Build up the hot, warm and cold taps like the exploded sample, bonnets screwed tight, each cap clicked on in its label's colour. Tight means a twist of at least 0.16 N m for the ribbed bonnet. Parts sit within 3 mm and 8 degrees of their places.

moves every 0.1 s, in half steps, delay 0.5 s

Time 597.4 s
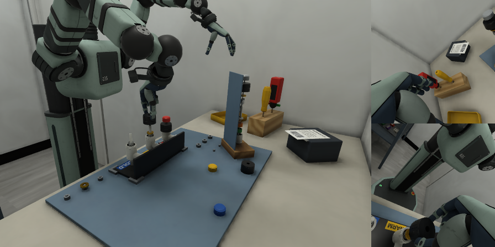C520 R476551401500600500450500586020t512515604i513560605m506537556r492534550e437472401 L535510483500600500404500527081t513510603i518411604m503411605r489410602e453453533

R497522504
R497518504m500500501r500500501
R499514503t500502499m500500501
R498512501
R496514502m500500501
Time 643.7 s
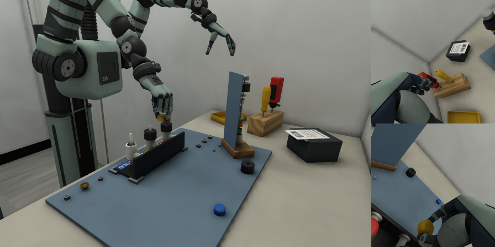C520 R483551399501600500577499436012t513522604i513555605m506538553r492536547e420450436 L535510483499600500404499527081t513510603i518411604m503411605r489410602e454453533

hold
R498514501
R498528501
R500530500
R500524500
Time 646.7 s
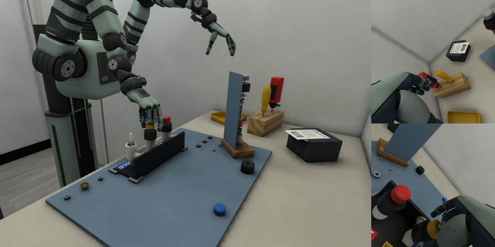C520 R476562404507600495580491441035t513506605i513573605m506537561r492534554e426453438 L535510484499600500404499527081t513510603i518411604m503411605r489410602e454453533

hold
hold
R495506503t500503500i500497500
R497494499504500505500t500507500i500494500m500499503
R499486494505500506500t500510500i500491500
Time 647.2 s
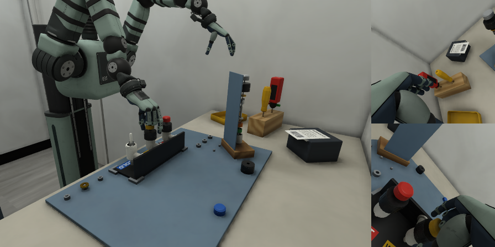C520 R476563404509599494580489441037t513505604i513573605m506537560r492534555e428454438 L535510484500600500404500527081t513510603i518411604m503411605r489410602e454453533

R499480489506500508500t500511500i500489500
R497478488507500510500t500510500i500489500
R496482491508500507500t500509500i500495500
R498488496t500503500i500495500
R497496499501500502500t500503500i500496500
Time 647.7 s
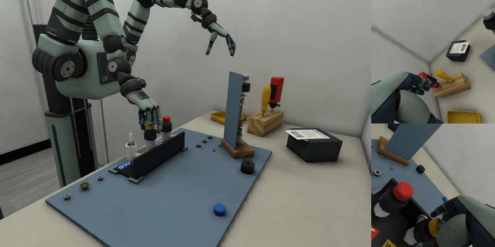C520 R476563404507600495580491441033t513508605i513570605m505537562r492534555e427454438 L535510484499600500404499527081t513510603i518411604m503411605r489410602e454453533

Rt500501499i500496499m500500499
Rm500500498r500500499
Rt500503499i500497499r500500498
Rm500500498
hold
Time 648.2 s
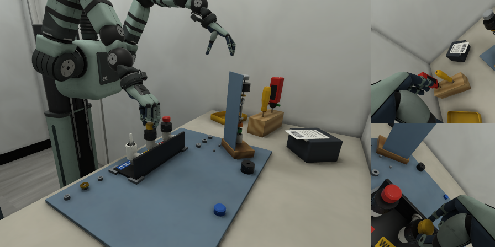C520 R476559401500600500580500440013t513521605i513559606m505536563r492534555e421451434 L535510483500600500404500527081t513510603i518411604m503411605r489410602e454453533

hold
R500496500
R500494500
R498492501
R498492501
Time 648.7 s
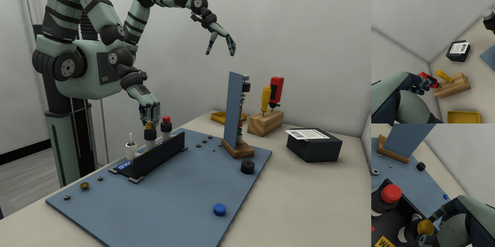C520 R476559401500600500580500440013t513521604i513556605m505536561r492534554e421451434 L535510483499600500404499527081t513510603i518411604m503411605r489410602e454453533

R498494501
hold
hold
hold
hold
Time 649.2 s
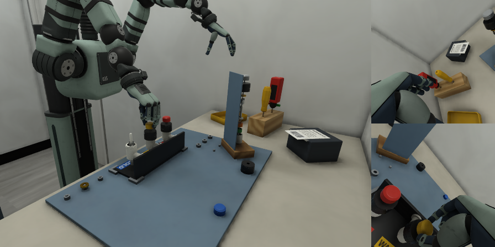C520 R476558401500600500580500440013t513521604i513557605m505536560r492534553e420451434 L535510483499600500404499527081t513510603i518411604m503411605r489410602e454453533

Rt500501500i500499500
R498500501t499500500i500499500
Rt500499500i500501500
hold
Rt500499500i500502500
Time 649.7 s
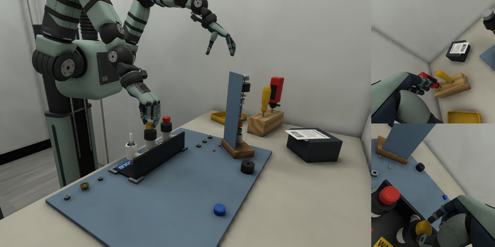C520 R476558401500600500580500440013t513521604i513556605m505536560r492534553e420450434 L535510483499600500404499527081t513510603i518411604m503411605r489410602e454453533

R496496502t500498500
R491484495t500495500i500505500
R481472483t500493500i500507500m500500501r500500501
R458476458499494498500m500500502
R436490435498490496500i500504500r500500502e448492436
R426504424498488496500e461498441
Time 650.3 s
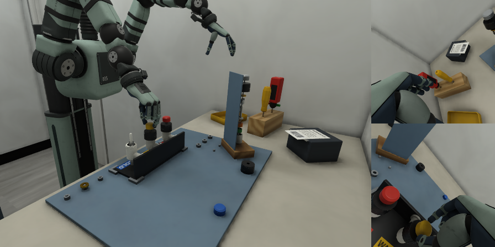C520 R476558401500600500580500440015t513520604i513558605m505536560r492534553e420451434 L535510483499600500404499527081t513510603i518411604m503411605r489410602e454453533

R427512420498486496500e473506444
R430516422497484495500e473514433
R429524425497484495500e471520421
R431538429497484495500e486532414
R438554434497486495500e507546408
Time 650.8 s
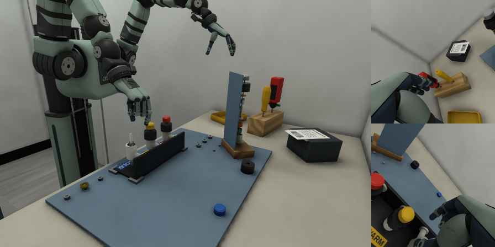C520 R468553392501600499582499443025t512513604i513565605m505536562r492534555e410448426 L535510484499600500404500527081t513510603i518411604m503411605r489410602e454453533

R452574450496486497500e527562403
R467584467496486497500e540576406
R482574484e541572428
R491554495499498498500e533554453
R496528502e519530475
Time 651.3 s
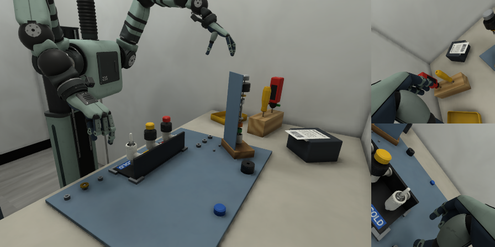C520 R449560371506600498589494455026t512513604i513566605m505536562r492534556e402452407 L535510483499600500404499527081t513510603i518411604m503411605r489410602e454453533

hold
hold
hold
hold
hold
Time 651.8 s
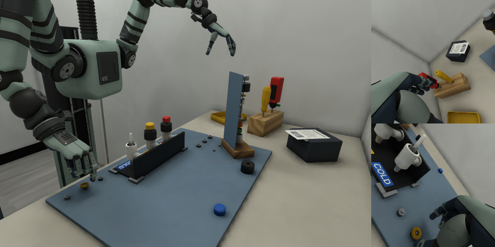C520 R441579362508600497593492463026t512513604i513566605m505536562r492534556e411469386 L535510483499600500404499527081t513510603i518411604m503411605r489410602e454453533

R500498504
R502498504
hold
R499498503
hold
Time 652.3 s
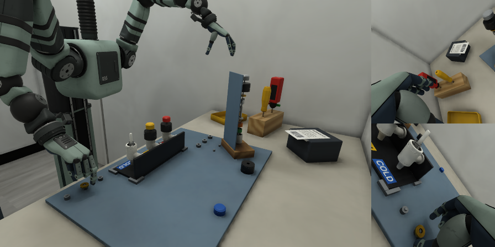C520 R441580362508600497593492463026t512513604i513566605m505536562r492534556e411471385 L535510483500600500404499527081t513510603i518411604m503411605r489410602e454453533

hold
R496506502t500504500i500496500
R495516503t500508500i500493500
R495518503t500511500i500490500
R497512504t500511500i500489500
R499506503t500503499i500496499
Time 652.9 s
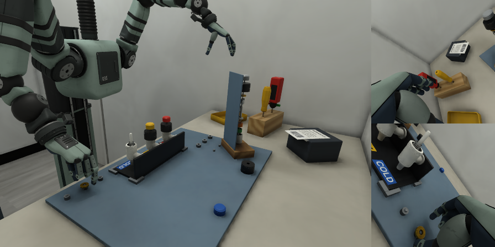C520 R441580362508600497593492463026t512513604i513566605m505536562r492534556e412471385 L535510483500600500404499527081t513510603i518411604m503411605r489410602e454453533

Rt500499500i500499500
Rt500499500i500498500
Rt501504499i501493499m500500499r500500499
Rt501507499i501491498m500500497r500500497
Rt500500501i500499500m500500501r499500500
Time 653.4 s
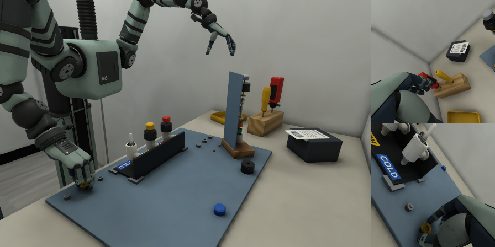C520 R440584362508600497593492463009t513524604i513555606m505536562r492534556e411474382 L535510483500600500404499527081t513510603i518411604m503411605r489410602e454453533

Rt500504499i500496499m500500501
Rt500507498i500494498m500500498r500501498
Ri501494498m500500497r500500497
R499496503t500507498i501493498
R499478503m500500497r500500498
